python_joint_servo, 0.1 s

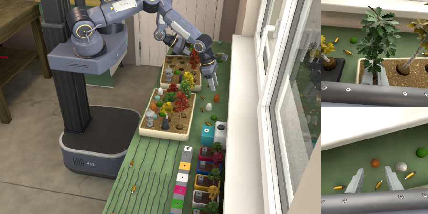R joints -33 90 -68 63 -115 -43 166, 679 -135 87, 34 -5 -94, -16 -99 0, 46. L joints 1 69 -10 117 3 -68 -13, 536 190 76, 87 2 -50, 1 -100 -2, 6. Torso joints 494. Base. Camera 676 -1444 917, -16 78 -60, 98 20 1
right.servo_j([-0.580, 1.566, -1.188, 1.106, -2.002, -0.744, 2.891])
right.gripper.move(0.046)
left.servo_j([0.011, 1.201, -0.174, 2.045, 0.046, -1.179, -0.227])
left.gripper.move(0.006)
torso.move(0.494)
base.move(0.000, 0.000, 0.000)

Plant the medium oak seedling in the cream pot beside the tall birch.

left.servo_j([0.009, 1.199, -0.173, 2.043, 0.048, -1.175, -0.227])
left.gripper.move(0.021)
